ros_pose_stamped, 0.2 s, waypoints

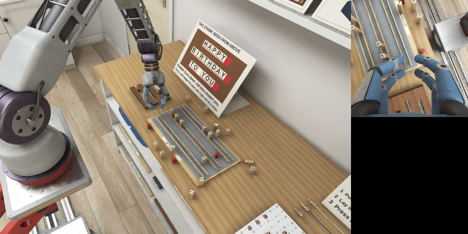R 659 160 91, -14 -41 -90, -94 33 -1, 21, tips 18 -18 147, 18 19 147, -18 18 147, -18 -19 147. Base. Camera 294 -554 834, 38 59 -72, 85 -53 1
pose: {position: {x: 0.6593, y: 0.1602, z: 0.0913}, orientation: {x: 0.564, y: -0.795, z: 0.133, w: 0.181}}
gripper: {position: 0.0208}
thumb: {thumb_x: 0.0184, thumb_y: -0.0183, thumb_z: 0.1469}
index: {index_x: 0.0184, index_y: 0.0185, index_z: 0.1465}
middle: {middle_x: -0.0184, middle_y: 0.0185, middle_z: 0.1467}
ring: {ring_x: -0.0184, ring_y: -0.0185, ring_z: 0.1467}
base: {forward: 0.0000, left: 0.0000, turn_left: 0.000}

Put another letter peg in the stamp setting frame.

pose: {position: {x: 0.6425, y: 0.0914, z: 0.0933}, orientation: {x: 0.518, y: -0.825, z: 0.124, w: 0.192}}
gripper: {position: 0.0209}
thumb: {thumb_x: 0.0184, thumb_y: -0.0184, thumb_z: 0.1469}
index: {index_x: 0.0184, index_y: 0.0186, index_z: 0.1465}
middle: {middle_x: -0.0184, middle_y: 0.0181, middle_z: 0.1466}
ring: {ring_x: -0.0184, ring_y: -0.0187, ring_z: 0.1467}
